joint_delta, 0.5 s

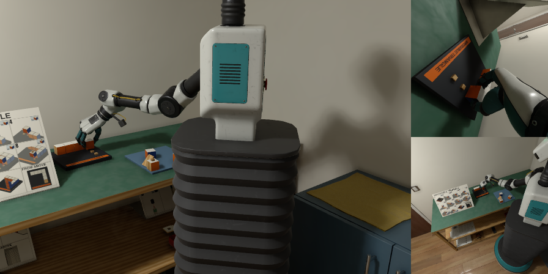R joints 40 23 50 45 -54 -82, 637 -427 54, 36 -31 -88, 65 76 0, 31, tips 17 23 125, 24 68 125, 7 68 125, -10 43 56, -22 41 51. Torso joints 453. Base. Camera -100 1121 639, 14 -94 -32, -99 -15 1

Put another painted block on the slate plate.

R512497462509518475485t500519495i499489497m500491497r500499500l500500500 B500500500
